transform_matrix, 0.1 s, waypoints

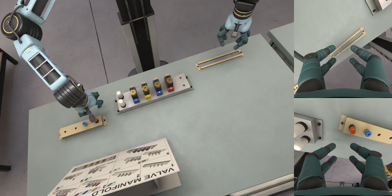R 451 -343 105, -26 -6 -96, 25 -97 -1, 33, tips 19 -24 131, 19 25 131, -19 24 131, -19 -24 131. L 415 299 172, 1 0 -100, -67 -74 0, 35, tips 18 26 131, 19 -26 131, -19 -26 131, -19 26 131. Base. Camera 834 -110 763, -45 1 -89, 29 95 -14
right matrix: 0.932 0.250 -0.263 0.451 0.244 -0.968 -0.055 -0.343 -0.269 -0.013 -0.963 0.105; gripper: 0.033; thumb: 0.019 -0.024 0.131; index: 0.019 0.025 0.131; middle: -0.019 0.024 0.131; ring: -0.019 -0.024 0.131
left matrix: 0.739 -0.673 0.007 0.415 -0.673 -0.739 -0.001 0.299 0.006 -0.005 -1.000 0.172; gripper: 0.035; thumb: 0.018 0.026 0.131; index: 0.019 -0.026 0.131; middle: -0.019 -0.026 0.131; ring: -0.019 0.026 0.131
base: 0.000 0.000 0.000

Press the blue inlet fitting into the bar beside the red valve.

right matrix: 0.723 0.681 -0.112 0.476 0.674 -0.732 -0.102 -0.425 -0.152 -0.001 -0.988 0.074
left matrix: 0.739 -0.673 0.008 0.414 -0.673 -0.739 0.000 0.299 0.006 -0.005 -1.000 0.173; ring: -0.019 0.025 0.131
